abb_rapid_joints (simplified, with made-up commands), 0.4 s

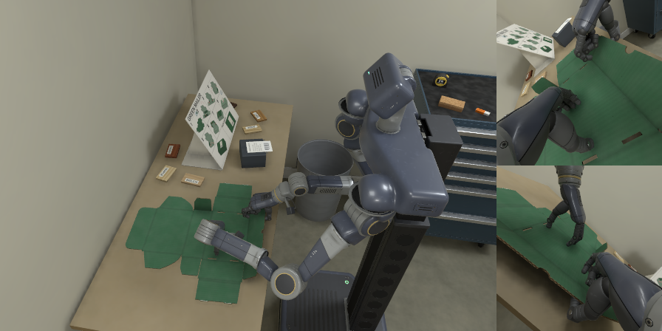R joints 34 -24 -53 113 -25 -50 8, 398 -55 29, 20 2 -98, 97 12 20, 30, tips 17 16 107, 16 78 108, 6 43 74, -10 40 66, -22 39 59. L joints 25 49 -62 60 77 -74 -70, 524 64 17, 1 -1 -100, 0 100 -1, 73, tips 15 -3 124, 21 -91 125, 4 -91 125, -12 -92 122, -27 -92 108. Torso joints 599. Base. Camera 350 957 1241, 6 -73 -68, -99 -10 2
T_ROB_R: MoveAbsJ [34.4,-24.1,-52.6,113.4,-25.1,-49.6,8.0], v10, fine, tool0;
T_ROB_R: g_MoveTo 29.6;
T_ROB_R: Set_thumb [16.7,16.0,107.2];
T_ROB_R: Set_index [16.0,77.9,107.8];
T_ROB_R: Set_middle [6.0,43.3,73.9];
T_ROB_R: Set_ring [-9.8,40.1,65.8];
T_ROB_R: Set_little [-21.5,38.9,59.4];
T_ROB_L: MoveAbsJ [24.9,49.0,-62.4,60.2,76.6,-73.6,-70.2], v10, fine, tool0;
T_ROB_L: g_MoveTo 72.7;
T_ROB_L: Set_thumb [14.7,-3.4,124.3];
T_ROB_L: Set_index [21.0,-91.1,125.2];
T_ROB_L: Set_middle [3.9,-91.1,124.9];
T_ROB_L: Set_ring [-12.4,-91.7,121.6];
T_ROB_L: Set_little [-27.4,-92.3,108.1];
Set_torso [598.6];
Set_base [0.0,0.0,0.0];

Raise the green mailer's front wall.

T_ROB_R: MoveAbsJ [48.9,-6.6,-78.4,110.3,-24.7,-63.7,22.7], v300, fine, tool0;
T_ROB_R: g_MoveTo 28.8;
T_ROB_R: Set_thumb [17.1,17.0,106.1];
T_ROB_R: Set_index [15.9,77.3,107.9];
T_ROB_R: Set_middle [6.0,43.3,74.0];
T_ROB_R: Set_ring [-10.6,40.2,65.9];
T_ROB_R: Set_little [-20.7,39.0,59.7];
T_ROB_L: MoveAbsJ [24.5,48.5,-62.5,58.7,76.5,-73.0,-71.0], v20, fine, tool0;
T_ROB_L: g_MoveTo 69.6;
T_ROB_L: Set_thumb [16.7,-7.5,124.3];
T_ROB_L: Set_index [21.0,-90.4,125.2];
T_ROB_L: Set_middle [3.1,-94.3,126.1];
T_ROB_L: Set_ring [-12.5,-91.5,121.7];
T_ROB_L: Set_little [-27.7,-93.3,107.5];
Set_torso [597.6];
Set_base [0.0,0.1,0.0];
